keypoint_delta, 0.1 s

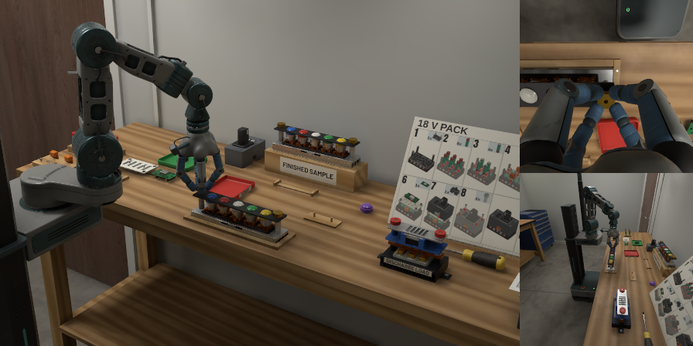R -165 779 1710, 0 100 0, -18 0 98, 19, tips 0 -19 157, 18 0 157, 0 19 157, -20 0 157. Base. Camera 875, 0 40 92, 100 0 0

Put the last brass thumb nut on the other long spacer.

R500502500498500515503500486t500511495i482500491m500483491r517500491 B500500500
